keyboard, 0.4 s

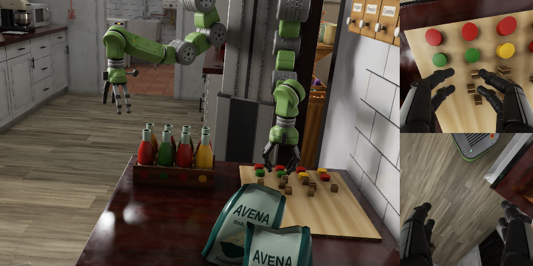R -299 438 1511, -1 100 0, 55 1 -83, 126, tips 18 -74 147, 18 74 147, -18 74 147, -18 -74 147. L 296 543 1237, 0 100 1, 98 0 -21, 44, tips 19 30 147, 18 -30 147, -18 -30 147, -18 30 147. Base. Camera 604, 2 33 94, 100 -6 0

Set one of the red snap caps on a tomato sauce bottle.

R> a4 f1 w3 L> a4 r2 w3 B -5 -86 6.0
